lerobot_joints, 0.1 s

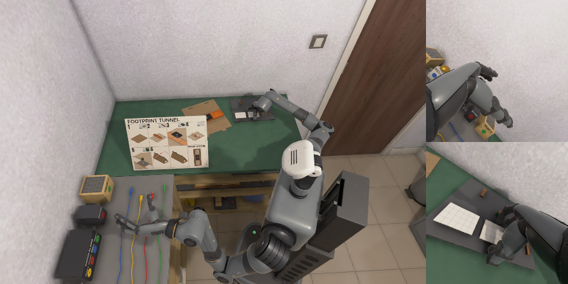R joints -33 66 41 103 -137 78 -119, 383 -630 866, 7 1 -100, 32 -95 1, 36, tips 17 11 114, 27 82 115, 6 44 74, -13 40 66. L joints 22 16 7 138 -6 -69 104, 559 304 1225, 90 -44 5, -43 -90 -5, 96, tips 17 13 122, 29 -106 123, 6 -107 125, -18 -107 121. Torso joints 571. Base. Camera 161 502 2026, 26 -56 -79, -92 -40 -2
{"right_j1.pos": -33.0, "right_j2.pos": 65.7, "right_j3.pos": 40.8, "right_j4.pos": 102.7, "right_j5.pos": -136.7, "right_j6.pos": 78.3, "right_j7.pos": -119.4, "right_grip.pos": 38, "right_thumb_x.pos": 17.2, "right_thumb_y.pos": 10.6, "right_thumb_z.pos": 113.5, "right_index_x.pos": 27.1, "right_index_y.pos": 82.4, "right_index_z.pos": 115.0, "right_middle_x.pos": 5.6, "right_middle_y.pos": 44.2, "right_middle_z.pos": 74.4, "right_ring_x.pos": -13.1, "right_ring_y.pos": 40.4, "right_ring_z.pos": 66.3, "left_j1.pos": 22.4, "left_j2.pos": 15.7, "left_j3.pos": 6.9, "left_j4.pos": 138.4, "left_j5.pos": -6.4, "left_j6.pos": -69.4, "left_j7.pos": 104.4, "left_grip.pos": 100, "left_thumb_x.pos": 16.9, "left_thumb_y.pos": 12.6, "left_thumb_z.pos": 122.0, "left_index_x.pos": 29.1, "left_index_y.pos": -106.0, "left_index_z.pos": 123.5, "left_middle_x.pos": 5.6, "left_middle_y.pos": -106.9, "left_middle_z.pos": 124.6, "left_ring_x.pos": -18.0, "left_ring_y.pos": -107.0, "left_ring_z.pos": 121.0, "t1.pos": 570.7, "forward.pos": 0.0, "left.pos": 0.0, "turn_left.pos": 0.0}

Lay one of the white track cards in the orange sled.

{"right_j1.pos": -33.0, "right_j2.pos": 65.7, "right_j3.pos": 40.6, "right_j4.pos": 102.6, "right_j5.pos": -136.8, "right_j6.pos": 78.1, "right_j7.pos": -119.4, "right_grip.pos": 35, "right_thumb_x.pos": 17.2, "right_thumb_y.pos": 12.6, "right_thumb_z.pos": 109.5, "right_index_x.pos": 27.1, "right_index_y.pos": 79.4, "right_index_z.pos": 111.0, "right_middle_x.pos": 5.6, "right_middle_y.pos": 44.1, "right_middle_z.pos": 73.9, "right_ring_x.pos": -13.3, "right_ring_y.pos": 39.9, "right_ring_z.pos": 65.8, "left_j1.pos": 22.4, "left_j2.pos": 15.7, "left_j3.pos": 6.9, "left_j4.pos": 138.4, "left_j5.pos": -6.4, "left_j6.pos": -69.4, "left_j7.pos": 104.4, "left_grip.pos": 100, "left_thumb_x.pos": 16.8, "left_thumb_y.pos": 12.6, "left_thumb_z.pos": 122.0, "left_index_x.pos": 29.1, "left_index_y.pos": -105.9, "left_index_z.pos": 123.5, "left_middle_x.pos": 5.6, "left_middle_y.pos": -106.9, "left_middle_z.pos": 124.6, "left_ring_x.pos": -18.0, "left_ring_y.pos": -107.0, "left_ring_z.pos": 121.0, "t1.pos": 570.6, "forward.pos": 0.0, "left.pos": 0.0, "turn_left.pos": 0.0}
